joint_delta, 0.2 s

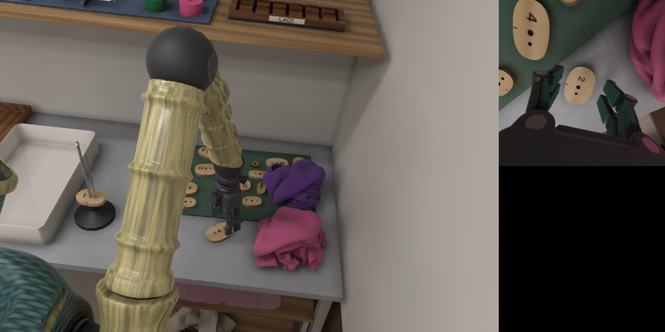R joints 144 1 -8 119 9 -25 32, 638 -291 56, 0 0 -100, -73 -68 0, 71. Torso joints 562. Base. Camera -204 -416 1058, 74 6 -67, 15 -99 8

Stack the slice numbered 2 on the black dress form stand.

R489502501499501510499500 B500500500
